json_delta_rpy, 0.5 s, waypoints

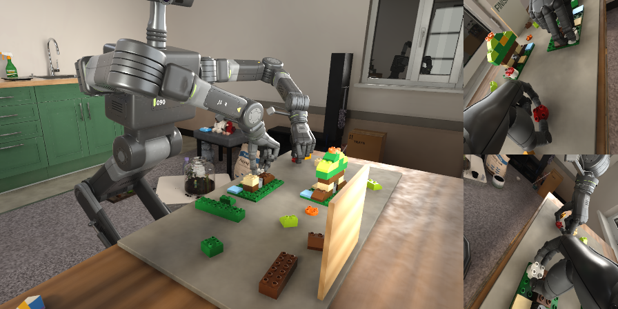R 426 62 784, 0 -1 -100, 1 100 -1, 29, tips 15 22 124, 24 66 125, 6 67 125, -10 43 56, -22 42 51. L 460 259 758, 0 0 -100, -65 76 0, 15, tips 17 -25 107, 19 -67 108, 6 -44 63, -10 -41 57, -22 -41 52. Base. Camera 880 -691 1117, -57 76 -31, 80 60 1

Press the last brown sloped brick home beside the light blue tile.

{"right": {"position": {"x": 52.0, "y": -36.0, "z": 40.0}, "rotation": {"roll": -0.2, "pitch": -4.8, "yaw": -12.9}, "grip": 0.43, "thumb": {"thumb_x": 0.0, "thumb_y": -4.4, "thumb_z": 0.0}, "index": {"index_x": 0.0, "index_y": 8.0, "index_z": 0.0}, "middle": {"middle_x": 0.0, "middle_y": 8.0, "middle_z": 0.0}, "ring": {"ring_x": 0.2, "ring_y": -2.5, "ring_z": 6.2}, "little": {"little_x": -0.1, "little_y": -2.2, "little_z": 5.1}}, "left": {"position": {"x": -16.0, "y": -62.0, "z": 30.0}, "rotation": {"roll": 0.1, "pitch": -0.3, "yaw": -13.7}, "grip": 0.01, "thumb": {"thumb_x": 1.9, "thumb_y": -15.6, "thumb_z": -6.1}, "index": {"index_x": 1.7, "index_y": 14.7, "index_z": -7.0}, "middle": {"middle_x": 0.0, "middle_y": -0.8, "middle_z": -0.4}, "ring": {"ring_x": 0.0, "ring_y": -0.8, "ring_z": -0.7}, "little": {"little_x": 0.0, "little_y": -0.8, "little_z": -0.6}}, "base": {"forward": 0.0, "left": -0.1, "turn_left": 0.0}}
